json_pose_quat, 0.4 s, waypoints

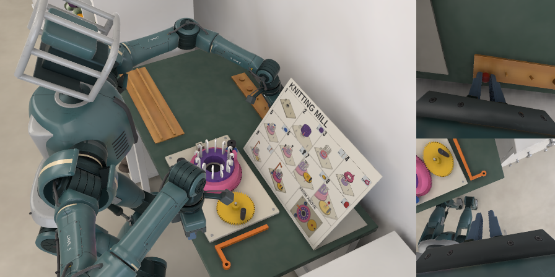R 312 -307 220, 0 0 -100, 26 -97 0, 14. L 616 277 25, 20 6 -98, -29 96 0, 17. Base. Camera 334 -840 1143, 3 67 -74, 100 -4 0
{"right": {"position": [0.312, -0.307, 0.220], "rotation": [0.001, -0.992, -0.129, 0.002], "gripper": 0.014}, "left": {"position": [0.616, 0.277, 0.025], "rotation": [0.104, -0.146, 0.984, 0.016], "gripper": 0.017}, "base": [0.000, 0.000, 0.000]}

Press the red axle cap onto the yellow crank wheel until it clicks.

{"right": {"rotation": [0.001, -0.995, -0.103, 0.002]}, "left": {"position": [0.613, 0.272, 0.182], "rotation": [0.101, -0.137, 0.985, 0.015], "gripper": 0.000}}
